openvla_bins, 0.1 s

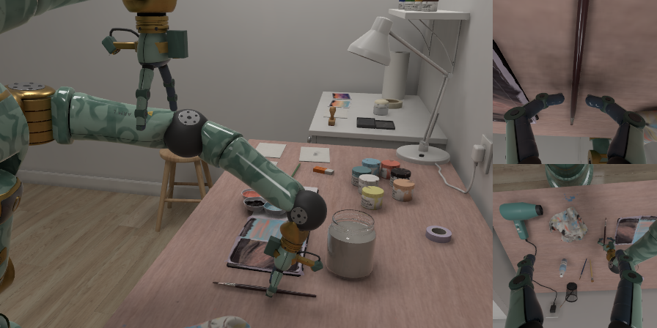R -110 -64 544, 0 94 35, 23 -34 91, 83, tips 0 -50 96, 0 49 97. L 41 225 785, -34 86 38, -19 34 -92, 20, tips 0 16 84, 0 -15 85. Camera 491, 0 -94 -35

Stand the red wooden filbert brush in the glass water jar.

128 128 128 128 128 128 255 128 128 128 128 128 128 128 130 129 128 128 128 61 128 128 128 128 128 128
